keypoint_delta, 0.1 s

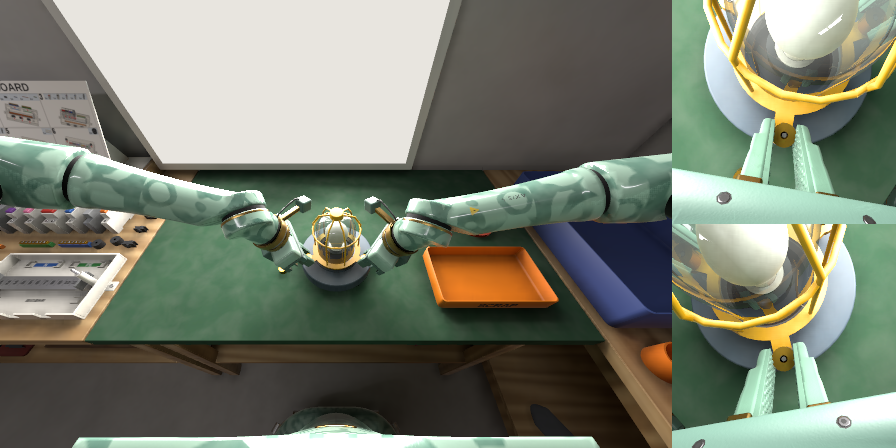R 72 457 291, -36 90 25, 56 0 83, 19. L -71 457 295, 39 90 19, 43 1 -90, 19. Base. Head 0 49. Camera 526, 0 75 66, 100 0 0

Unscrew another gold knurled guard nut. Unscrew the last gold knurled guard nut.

R508500518506501481473501456 L511499485476501549480501507 B500500500
